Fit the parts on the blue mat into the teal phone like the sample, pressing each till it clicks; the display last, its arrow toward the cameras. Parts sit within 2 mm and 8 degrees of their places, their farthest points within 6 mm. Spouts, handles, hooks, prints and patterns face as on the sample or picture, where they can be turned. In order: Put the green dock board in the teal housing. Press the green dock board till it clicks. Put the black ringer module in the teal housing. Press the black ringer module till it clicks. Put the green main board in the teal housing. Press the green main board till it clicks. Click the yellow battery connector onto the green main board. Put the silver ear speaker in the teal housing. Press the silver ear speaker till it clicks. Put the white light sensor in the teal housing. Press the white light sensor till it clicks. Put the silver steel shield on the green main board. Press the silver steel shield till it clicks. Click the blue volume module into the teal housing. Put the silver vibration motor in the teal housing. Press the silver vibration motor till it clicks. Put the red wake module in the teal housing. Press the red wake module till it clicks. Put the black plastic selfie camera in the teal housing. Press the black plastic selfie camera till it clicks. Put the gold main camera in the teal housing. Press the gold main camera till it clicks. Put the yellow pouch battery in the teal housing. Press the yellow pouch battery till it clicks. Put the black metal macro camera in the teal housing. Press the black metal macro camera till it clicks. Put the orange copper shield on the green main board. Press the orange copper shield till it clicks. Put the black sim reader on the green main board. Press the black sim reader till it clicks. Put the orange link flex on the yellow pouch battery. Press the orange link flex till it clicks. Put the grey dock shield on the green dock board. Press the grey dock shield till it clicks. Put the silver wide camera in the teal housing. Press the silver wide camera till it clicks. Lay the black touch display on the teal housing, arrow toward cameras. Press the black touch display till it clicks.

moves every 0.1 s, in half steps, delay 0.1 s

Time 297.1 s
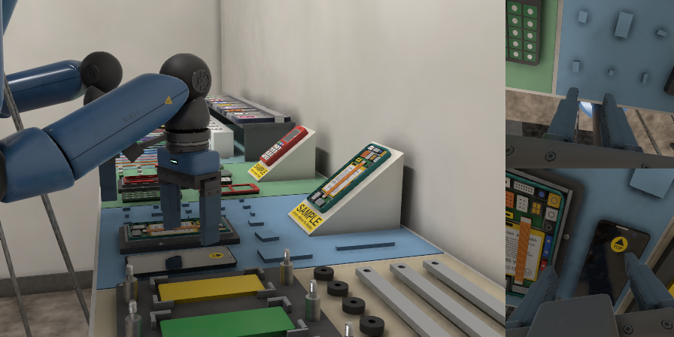C513 R475572451500600500566500425084e418536399 L431572505500600500524500403030e354521523

R493500478498534500500
R493500478500536500500
R493502480500534500500
R493504482500528500500
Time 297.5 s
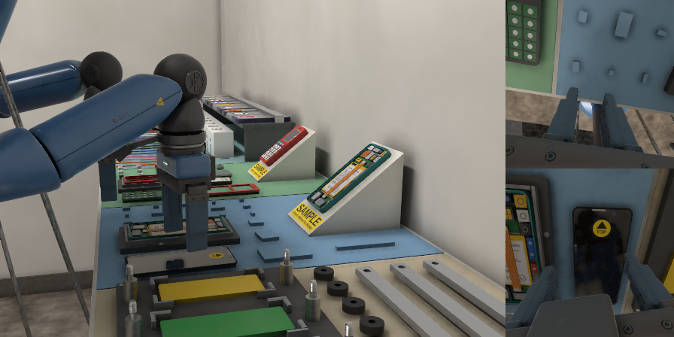C513 R473572446500600500544500410084e414535397 L431572505500600500524500403030e354521523

R495508486500520500500
R497508492500514500500
R498504496500508500500
hold
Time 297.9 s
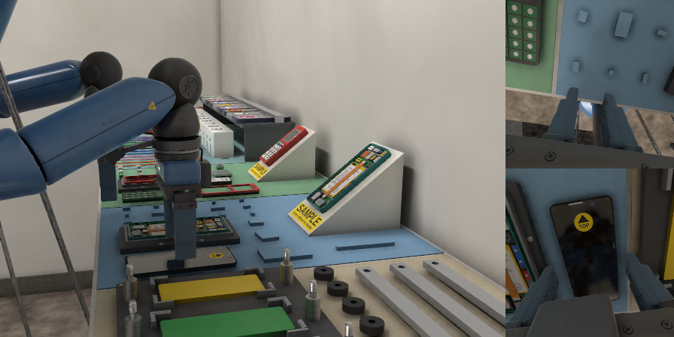C513 R472573443500600500528500404084e412534395 L431572505500600500524500403030e354521523

hold
R500510500
R500522500
R500522500
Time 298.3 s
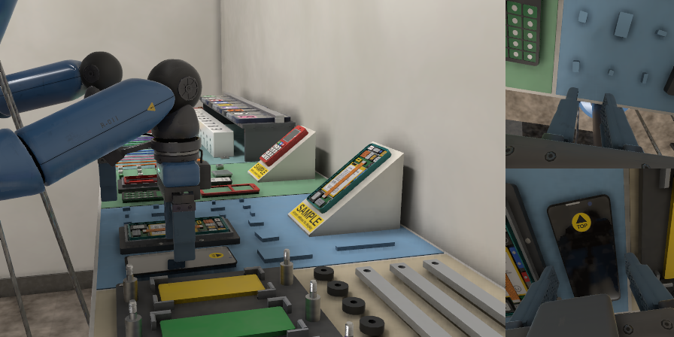C513 R472574443500600500527500404084e411534395 L431572505500600500524500403030e354521523

R500514500
R500510500
R500506500
hold
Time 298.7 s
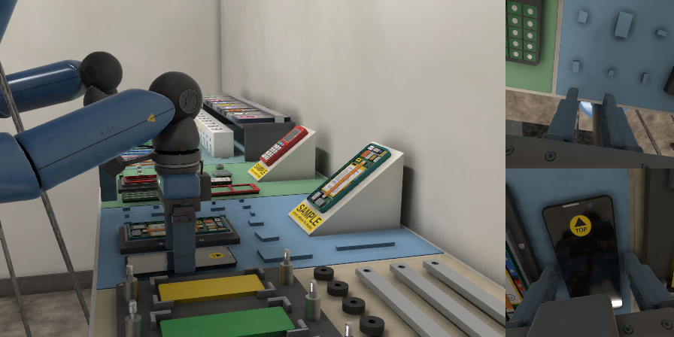C513 R472578443500600500527500404084e411534394 L431572505500600500524500403030e354521523

hold
R500500500500500500483
hold
hold
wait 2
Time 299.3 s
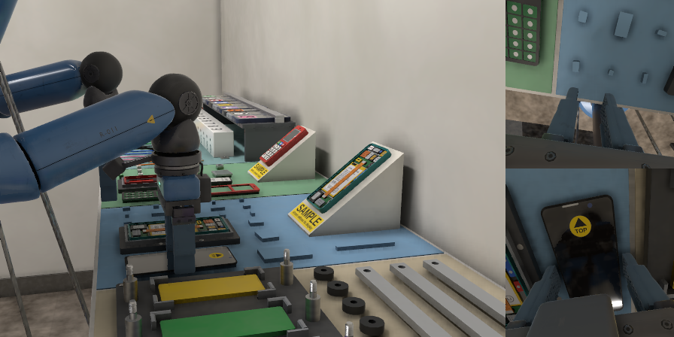C513 R472578443500600500527500404072e410534394 L431572505500600500524500403030e354521523

hold
R500488500500500500494
R500470500
R497464512
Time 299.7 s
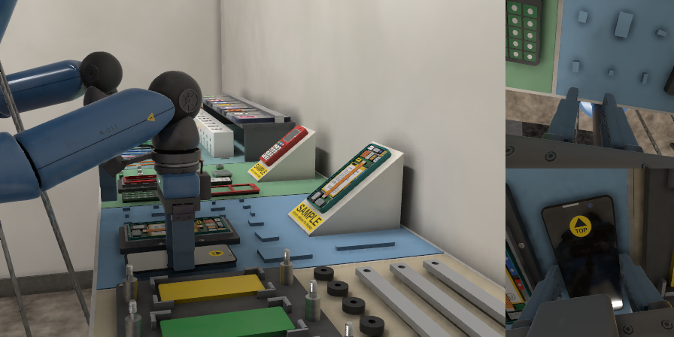C513 R472577443500600500527500404071e411534394 L431572505500600500524500403030e354521523

R494474530
R490486553
R487494579500502500500
R484500591
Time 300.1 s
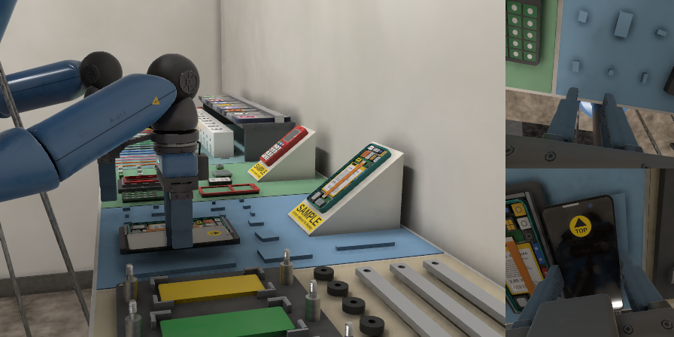C513 R471572451500600500527500404071e415535396 L431572505500600500524500403030e354521523

R484502593500502500500
R487502579502504500500
R490504557
R494504534
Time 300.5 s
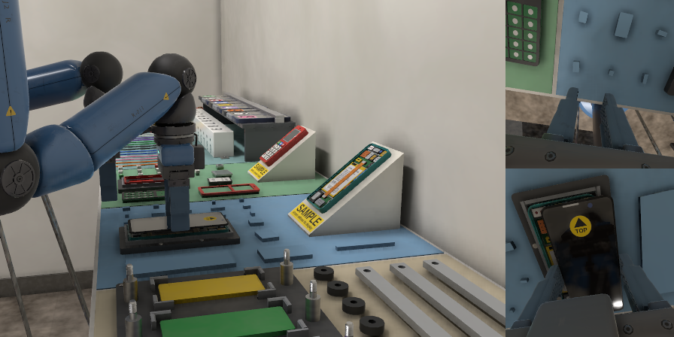C513 R468572470500600499524499403071e425536405 L431572505500600500524500403030e354521523

hold
R500500502
hold
hold
R500506500
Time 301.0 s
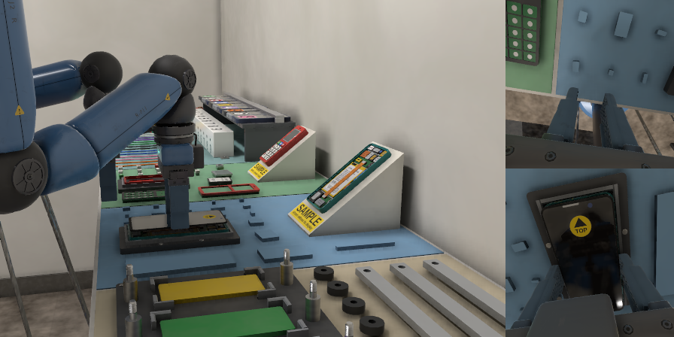C513 R467573473500600500524500403071e427536407 L431572505500600500524500403030e354521523

R500512498
R500510498
R500506500500500500510
R500502500500500500505
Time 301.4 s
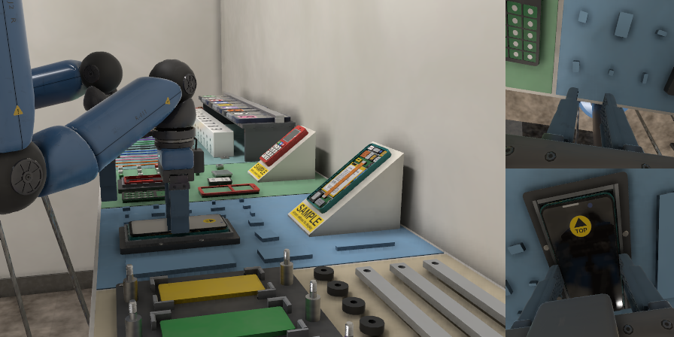C513 R467575472500600500524500403071e426536407 L431572505500600500524500403030e354521523

hold
hold
hold
hold
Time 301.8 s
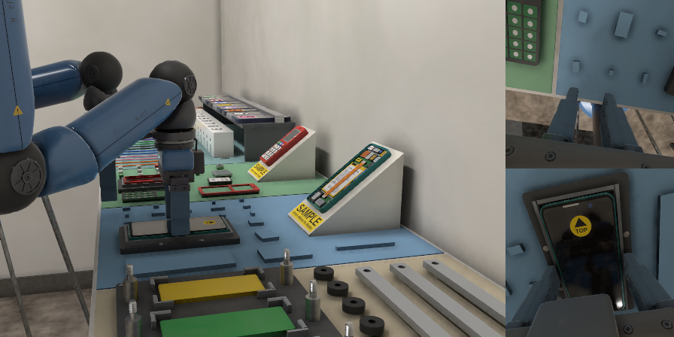C513 R468575472500600500524500403079e426536407 L431572505500600500524500403030e354521523

hold
R500494500
R500490500500500500462
hold
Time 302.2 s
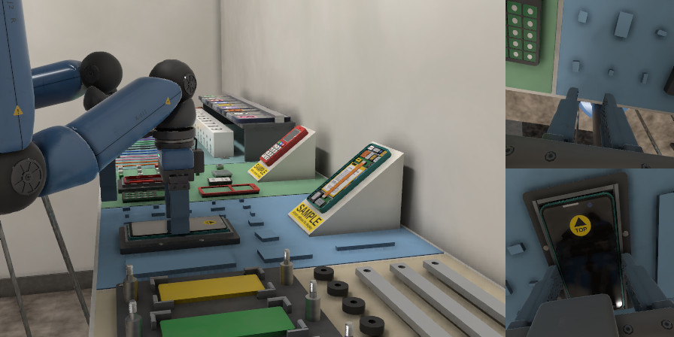C513 R467574472500600500524500403069e426536407 L431572505500600500524500403030e354521523

hold
hold
hold
R500502500
R500506500
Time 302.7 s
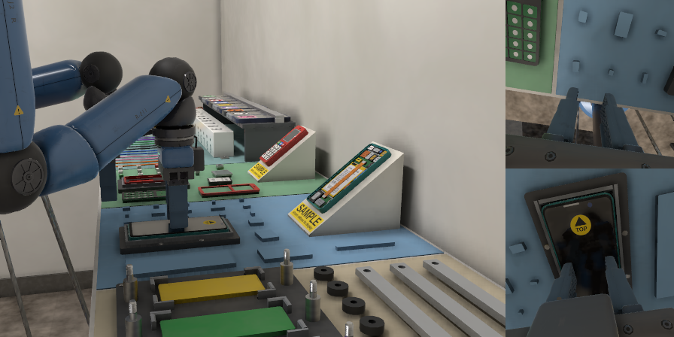C513 R468574472500600500524500403038e427536407 L431572505500600500524500403030e354521523

R500514500
R500518500
R500524500
R500532500
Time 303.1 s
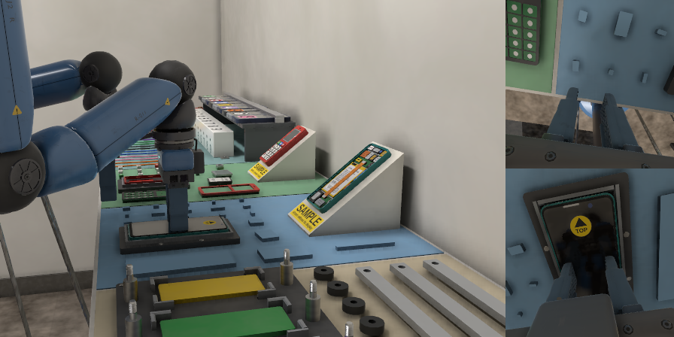C513 R468575472500600500524500403038e426536407 L431572505500600500524500403030e354521523

R500532500
hold
hold
R500514500
R500500500
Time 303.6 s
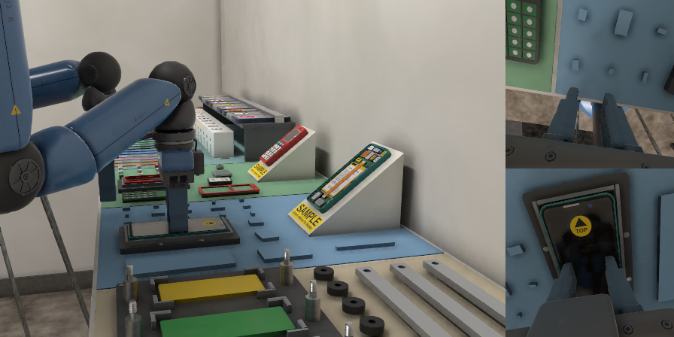C513 R468575472501600500524500403038e427536407 L431572504500600500524500403030e354521523

R500492500
R502486496500500500540
R511484485500500500540
R524486468500500500540
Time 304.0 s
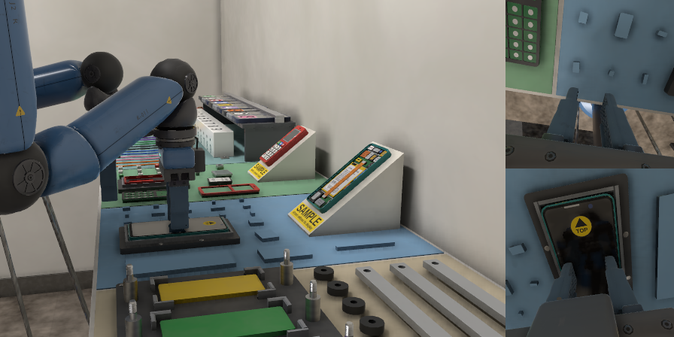C513 R468574472500600500524500403038e427536407 L431572505500600500524500403030e354522523

R542492447500500500540
R557496432500500500540
R561498428500500500532
R557498432
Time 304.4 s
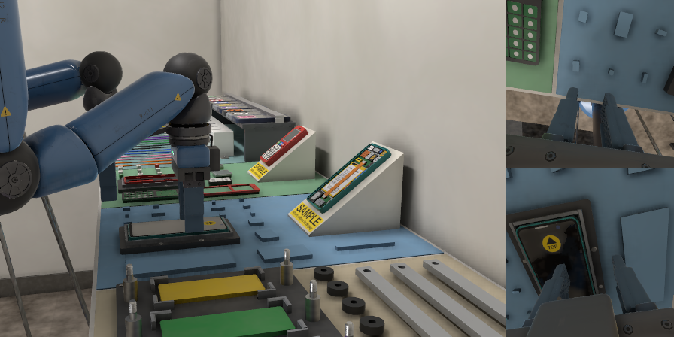C513 R476572461499600500524500403063e425536405 L431572505500600500524500403030e354521523

R544498447
R530498464
R515498481
R504500494
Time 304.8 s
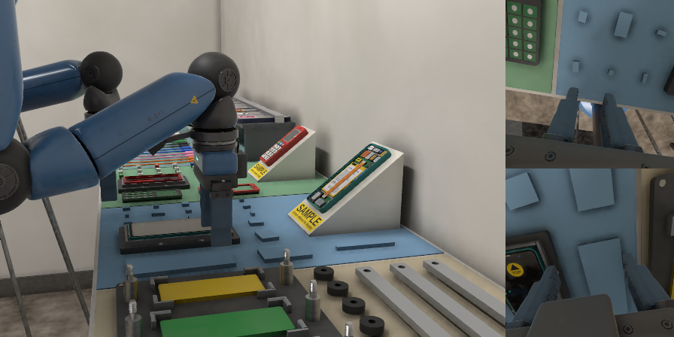C513 R486571450499600500524501403080e424536405 L431572505500600500524500403030e354521523

hold
hold
hold
hold
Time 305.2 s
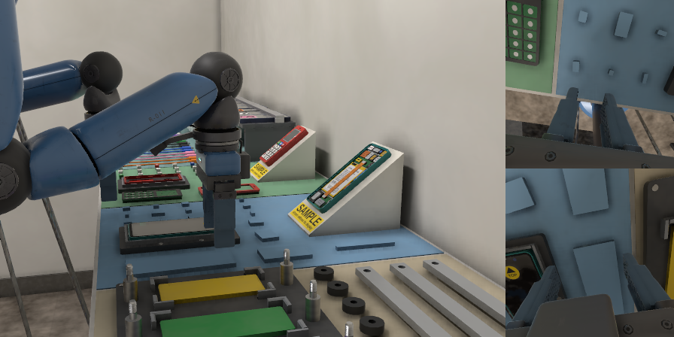C513 R486571449500600500525500403080e424536405 L431572505500600500524500403030e354521523

hold
hold
hold
hold
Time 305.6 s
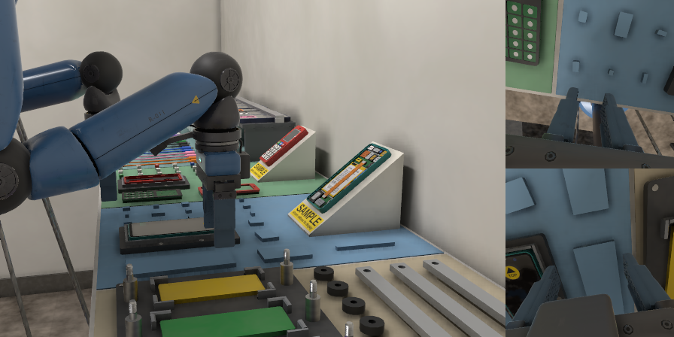C513 R486571449500600500524500403080e424536405 L431572505500600500524500403030e354521523

hold
hold
hold
hold
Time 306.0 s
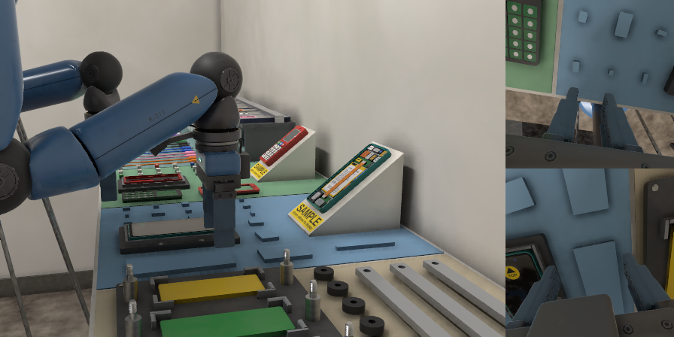C513 R486571449500600500524500403080e424536405 L431572505500600500524500403030e354521523

done
